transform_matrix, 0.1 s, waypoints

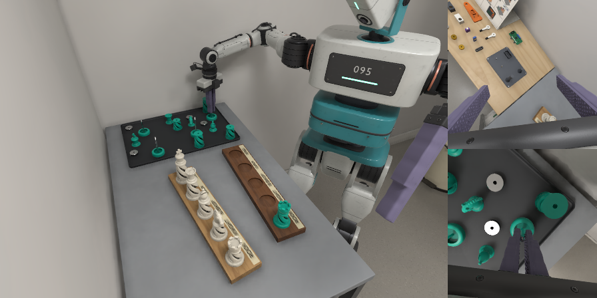R 91 -601 854, 0 0 -100, -100 8 0, 9. L 701 186 1220, 55 -14 -82, 38 -83 40, 128. Camera 1008 80 1506, -65 -44 -62, -55 84 -1
right matrix: -0.078 -0.997 -0.002 0.091 -0.997 0.078 -0.003 -0.601 0.003 0.002 -1.000 0.854; gripper: 0.009
left matrix: 0.744 0.378 0.552 0.701 0.531 -0.835 -0.144 0.186 0.406 0.400 -0.822 1.220; gripper: 0.128

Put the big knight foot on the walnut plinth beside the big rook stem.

right matrix: -0.078 -0.997 -0.002 0.091 -0.997 0.078 -0.002 -0.601 0.002 0.002 -1.000 0.855; gripper: 0.000
left matrix: 0.744 0.378 0.552 0.702 0.531 -0.835 -0.145 0.186 0.406 0.401 -0.821 1.221
